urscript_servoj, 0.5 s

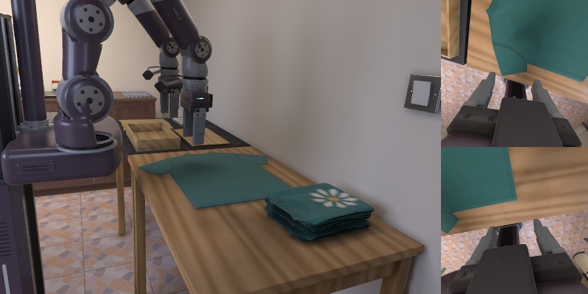R joints -8 5 7 132 0 37 9, 325 -151 213, -1 0 -100, 0 -100 0, 74. L joints 0 6 9 127 0 39 10, 345 189 215, 0 0 -100, 17 -99 0, 74. Torso joints 682. Base. Camera 50 -974 437, 38 88 -28, 92 -38 5
servoj([-0.1444, 0.0813, 0.1168, 2.2996, -0.0058, 0.6493, 0.1499]) # right
rq_move(54) # right
servoj([0.0011, 0.1007, 0.1494, 2.2164, -0.0015, 0.6771, 0.1664]) # left
rq_move(54) # left
set_torso([0.682])
set_base([0.000, 0.000, 0.0000])

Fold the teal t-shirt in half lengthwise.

servoj([-0.1638, 0.2513, 0.2369, 2.2613, 0.0061, 0.3949, 0.1546]) # right
rq_move(106) # right
servoj([-0.0069, 0.1046, 0.3167, 2.3904, -0.0036, 0.3347, 0.3464]) # left
rq_move(106) # left
